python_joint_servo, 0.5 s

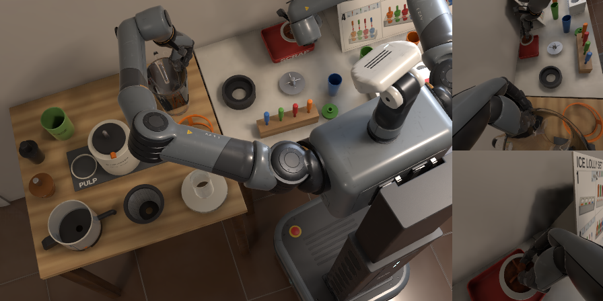R joints 93 39 -115 86 -121 63 -18, 615 -125 91, 38 24 -89, 36 -93 -9, 3, tips 16 31 124, 24 57 126, 6 45 65, -13 42 58. L joints 100 78 -110 83 -57 65 131, 558 291 277, -20 36 -91, -43 80 41, 0, tips 17 -42 123, 24 -56 124, 6 -56 124, -13 -51 121. Torso joints 677. Base. Camera -264 427 1629, 36 -10 -93, -44 -89 -8
right.servo_j([1.623, 0.676, -2.003, 1.500, -2.108, 1.103, -0.312])
right.gripper.move(0.003)
right.move_thumb(0.016, 0.031, 0.124)
right.move_index(0.024, 0.057, 0.126)
right.move_middle(0.006, 0.045, 0.065)
right.move_ring(-0.013, 0.042, 0.058)
left.servo_j([1.738, 1.364, -1.916, 1.445, -0.999, 1.135, 2.294])
left.gripper.move(0.000)
left.move_thumb(0.017, -0.042, 0.123)
left.move_index(0.024, -0.056, 0.124)
left.move_middle(0.006, -0.056, 0.124)
left.move_ring(-0.013, -0.051, 0.121)
torso.move(0.677)
base.move(0.000, 0.000, 0.000)

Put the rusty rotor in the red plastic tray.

right.servo_j([1.544, 0.573, -1.994, 1.364, -2.132, 1.078, -0.299])
right.gripper.move(0.000)
right.move_thumb(0.019, 0.039, 0.122)
right.move_index(0.023, 0.050, 0.123)
right.move_middle(0.006, 0.045, 0.066)
left.servo_j([1.745, 1.362, -1.918, 1.447, -1.006, 1.142, 2.303])
left.move_thumb(0.023, -0.070, 0.108)
left.move_index(0.022, -0.038, 0.115)
left.move_middle(0.006, -0.042, 0.116)
